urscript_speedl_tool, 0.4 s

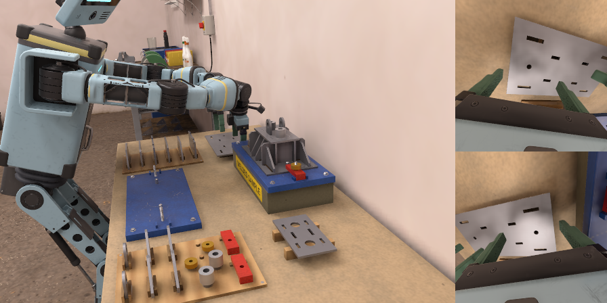R 11 476 1469, -6 98 20, 22 21 -95, 110. L -69 475 1652, 4 98 -20, 23 -21 -95, 110. Base. Camera 536, -2 33 94, 100 7 0

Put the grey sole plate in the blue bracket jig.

speedl(in_tool([-0.001, -0.009, 0.054, 0.00, 0.00, 0.00]), a=5) # right
rq_move(0) # right
speedl(in_tool([0.001, 0.012, 0.059, 0.00, 0.00, 0.00]), a=5) # left
rq_move(0) # left
set_base([0.000, 0.000, 0.000])
